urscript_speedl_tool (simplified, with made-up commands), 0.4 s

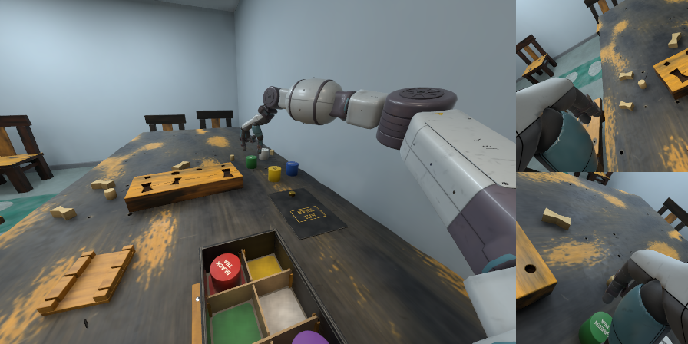R -31 232 805, 0 100 -1, -79 0 61, 45, tips 21 13 153, 21 103 155, 9 54 93. L -480 38 171, 0 100 0, 56 0 -83, 119, tips 21 14 152, 30 -130 154, 6 -130 154. Base. Head -34 24. Camera 1324, 0 41 91, 100 0 0

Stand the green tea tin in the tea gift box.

right: speedl(in_tool([-0.064, 0.048, 0.065, 0.00, 0.00, -0.05]), a=5)
right: rq_move(159)
right: set_thumb([0.000, 0.000, 0.000])
right: set_index([0.000, 0.000, 0.000])
right: set_middle([0.000, 0.000, 0.000])
left: speedl(in_tool([0.000, 0.000, 0.000, 0.00, 0.00, 0.00]), a=5)
left: rq_move(0)
left: set_thumb([0.000, 0.000, 0.000])
left: set_index([0.000, 0.000, 0.000])
left: set_middle([0.000, 0.000, 0.000])
set_base([0.000, 0.000, 0.000])
set_head([0.00, 0.00])
